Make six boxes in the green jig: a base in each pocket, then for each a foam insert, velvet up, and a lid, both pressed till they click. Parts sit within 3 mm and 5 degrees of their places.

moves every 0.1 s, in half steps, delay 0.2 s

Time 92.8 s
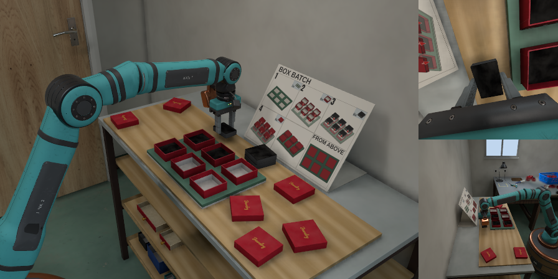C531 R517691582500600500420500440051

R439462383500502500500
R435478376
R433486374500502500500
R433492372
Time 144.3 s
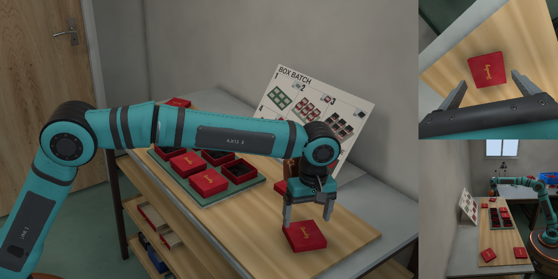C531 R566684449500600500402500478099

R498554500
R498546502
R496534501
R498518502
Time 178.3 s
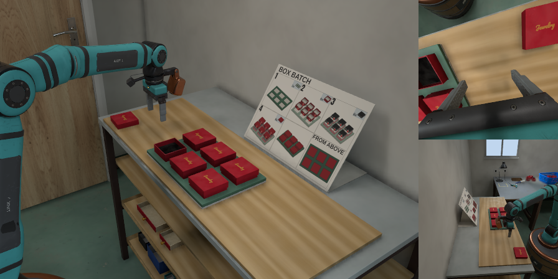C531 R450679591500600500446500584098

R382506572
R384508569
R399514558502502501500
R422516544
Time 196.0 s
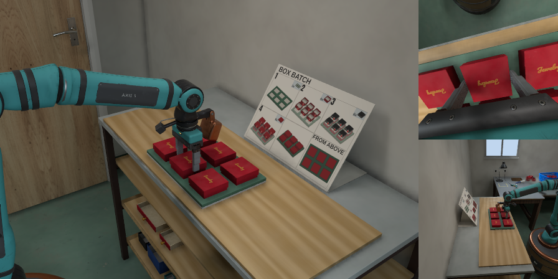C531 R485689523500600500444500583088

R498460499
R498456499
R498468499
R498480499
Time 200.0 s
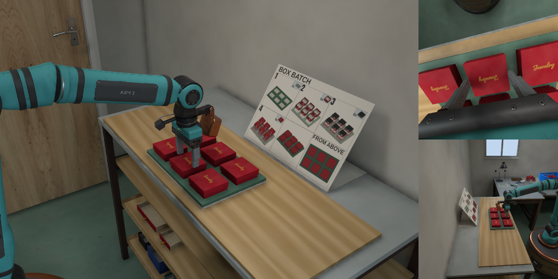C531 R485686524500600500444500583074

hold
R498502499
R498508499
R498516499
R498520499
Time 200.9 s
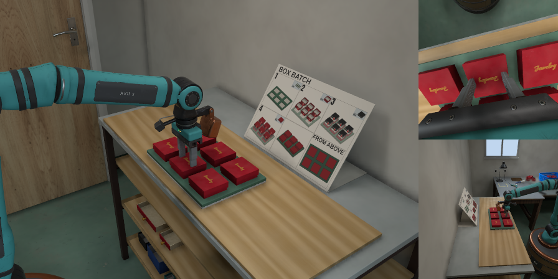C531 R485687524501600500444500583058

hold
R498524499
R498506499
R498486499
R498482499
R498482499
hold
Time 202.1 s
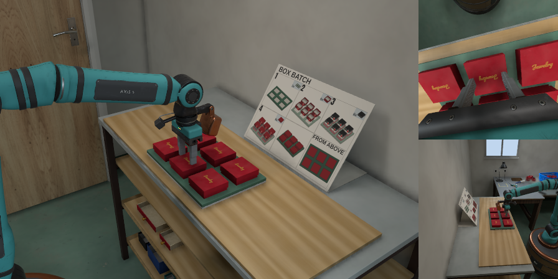C531 R485685524500600500444500583058

hold
R498498499
R498506499
R498518499
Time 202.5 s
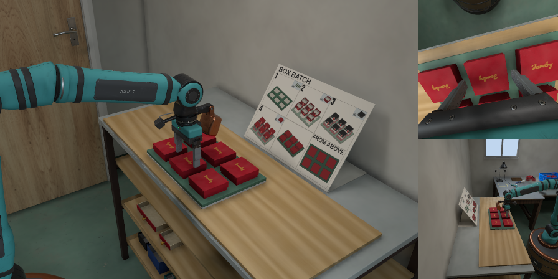C531 R485685524500600500444500583098

R498528499
R498528499
R498522499
hold
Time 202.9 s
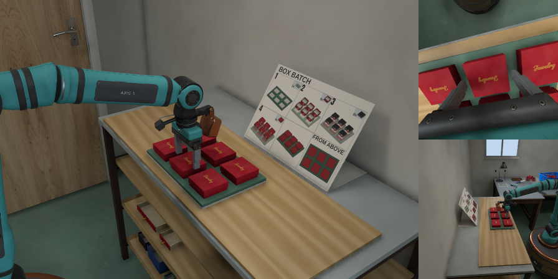C531 R485686524500600500444500583098

hold
hold
hold
R498498499500498500487
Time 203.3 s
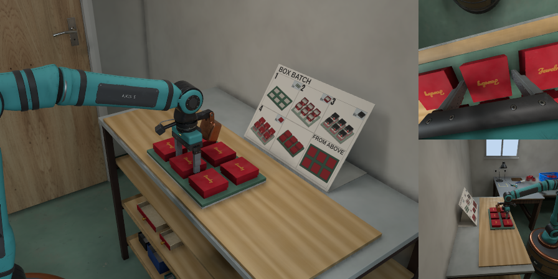C531 R485690524500600500444500583098

hold
hold
hold
hold
hold
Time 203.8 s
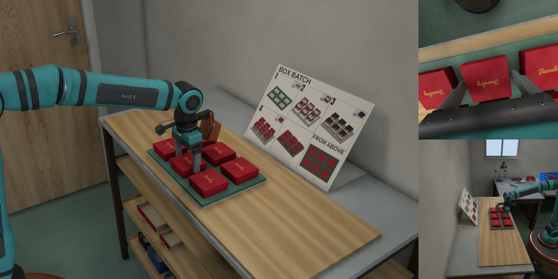C531 R485690524500600500443500582098

R498496499502498501500
R498496499502494501500
R498496499500490500500
R498498499500488500500
R498496499500490500500
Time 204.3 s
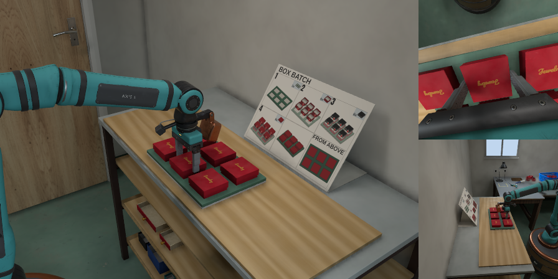C531 R485690524500600500442500582088

R498494499
hold
R498490499
hold
R498488499
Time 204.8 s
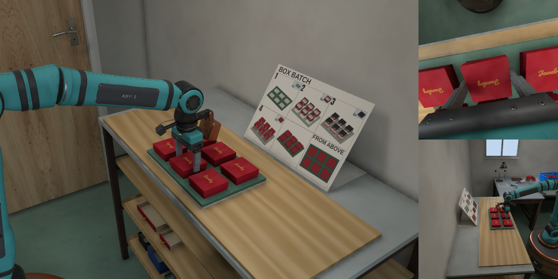C531 R485690524500600500439500580088

hold
hold
hold
hold
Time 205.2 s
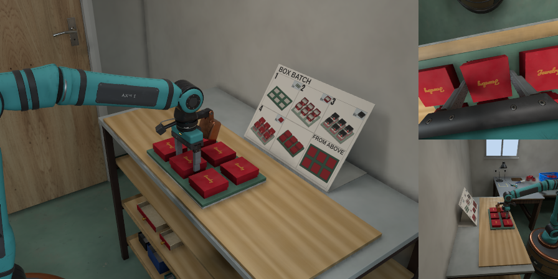C531 R485689524500600500439500579088

R497494500500500500496
R497496500500504500509
R498496499500508500500
R498498499502508501500
R498496499
R498492499
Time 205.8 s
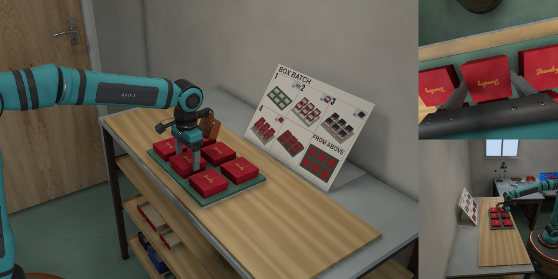C531 R485689524500600500441500581088

R498484499500502500509
R498478499
R498470499
R498466499
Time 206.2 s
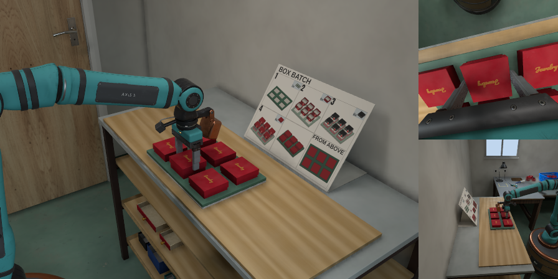C531 R485688524500600500443500582088

R498464499
R500466497
R500476497
hold
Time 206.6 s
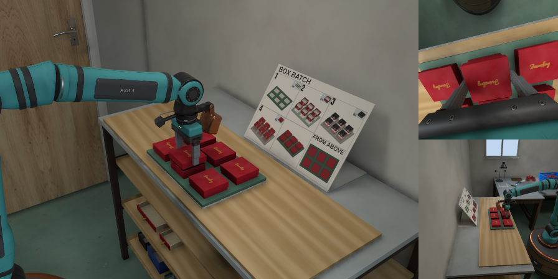C531 R485683524500600500443500582088

hold
hold
hold
R498512499501498498500
R497526501
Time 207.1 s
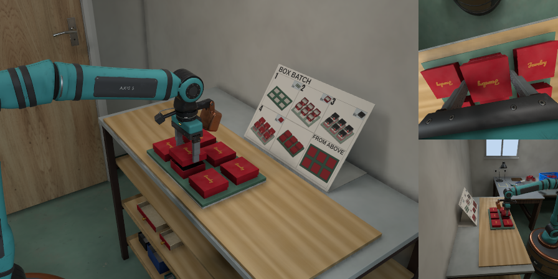C531 R485681524500600500443500582088

R497532500
R498530499
R498526499
R498524499
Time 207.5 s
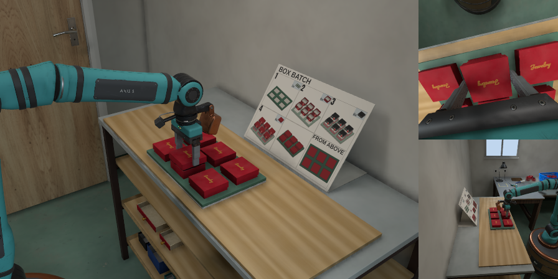C531 R485684524500600500442500582088

R498524499
R498522499
R498516499
hold
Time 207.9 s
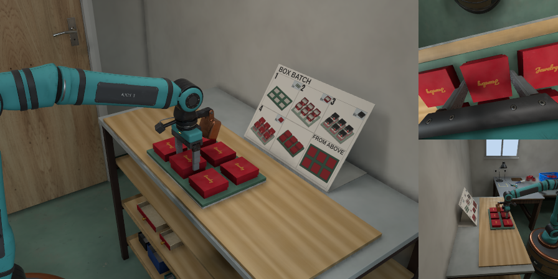C531 R485689524500600500442500582088

hold
R498500499500500500510
R498500499500500500507
hold
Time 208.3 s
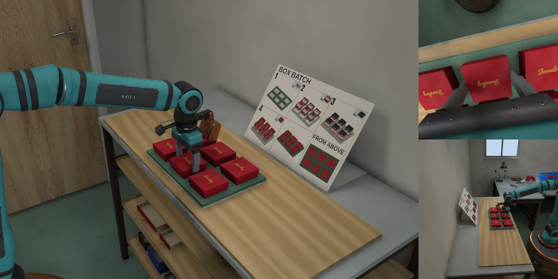C531 R485690524500600500442500582088

hold
R498494499
R498478499
R498460499
R498460499
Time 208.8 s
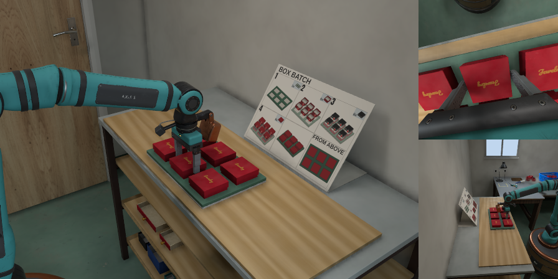C531 R485690524500600500442500582095

hold
hold
R500496500
hold
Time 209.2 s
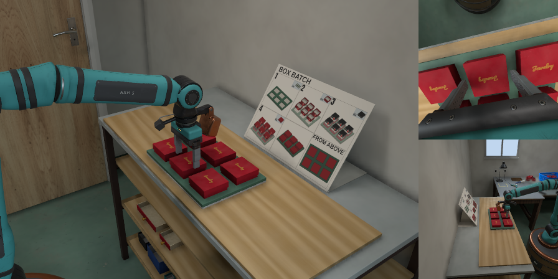C531 R485685524500600500442500582095

hold
hold
R498498499500500500463
hold
hold
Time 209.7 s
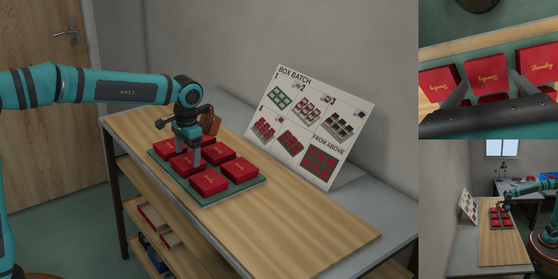C531 R485685524500600500442500582095

hold
hold
R498502499
R498508499
R498516499
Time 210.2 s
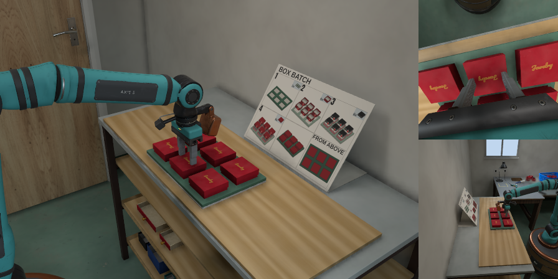C531 R485685524500600500442500582058

R498518499
R498514499
R498512499
R498498499
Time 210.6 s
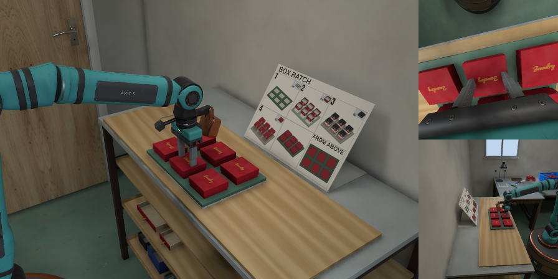C531 R485687524500600500442500582058

R500484497
R500482497
R498482499
hold
hold
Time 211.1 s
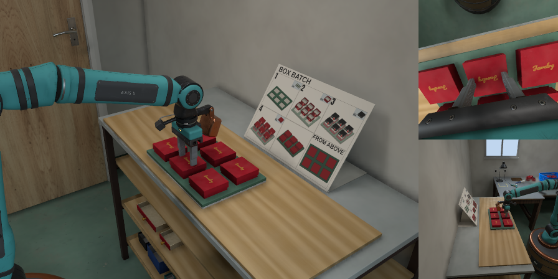C531 R485686524500600500442500582058

hold
R500506497
R500514497
R500524497
R498528499
